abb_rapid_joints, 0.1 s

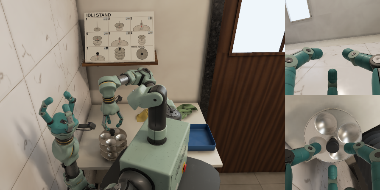R joints 101 53 -78 131 -116 127 73, 355 -232 211, 0 0 -100, -79 61 0, 46, tips 0 -31 147, 26 15 146, -27 16 147. L joints 45 -15 -10 138 -5 13 68, 262 162 610, -26 14 96, 4 -99 15, 40, tips 0 28 146, 24 -14 147, -24 -14 146. Torso joints 309. Base. Camera -175 584 959, 34 -79 -51, -92 -39 -2
T_ROB_R: MoveAbsJ [100.9,53.1,-77.6,130.9,-116.4,127.1,72.9], vmax, fine, tool0;
T_ROB_R: g_MoveTo 45.7;
T_ROB_R: Set_thumb [0.0,-30.7,146.7];
T_ROB_R: Set_index [26.4,15.5,146.1];
T_ROB_R: Set_middle [-27.1,15.5,146.8];
T_ROB_L: MoveAbsJ [45.2,-15.1,-9.8,138.5,-5.0,13.1,68.0], vmax, fine, tool0;
T_ROB_L: g_MoveTo 39.8;
T_ROB_L: Set_thumb [0.0,27.9,146.3];
T_ROB_L: Set_index [24.2,-14.0,146.5];
T_ROB_L: Set_middle [-24.2,-13.9,146.4];
Set_torso [308.8];
Set_base [0.0,0.0,0.0];

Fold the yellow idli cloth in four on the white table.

T_ROB_R: g_MoveTo 45.3;
T_ROB_R: Set_thumb [0.0,-30.6,146.8];
T_ROB_R: Set_index [26.5,15.6,146.1];
T_ROB_R: Set_middle [-27.2,15.3,147.0];
T_ROB_L: g_MoveTo 40.3;
T_ROB_L: Set_thumb [0.0,28.2,147.1];
T_ROB_L: Set_index [23.7,-13.9,146.5];
T_ROB_L: Set_middle [-24.4,-14.1,146.5];
Set_base [0.0,0.0,-0.1];
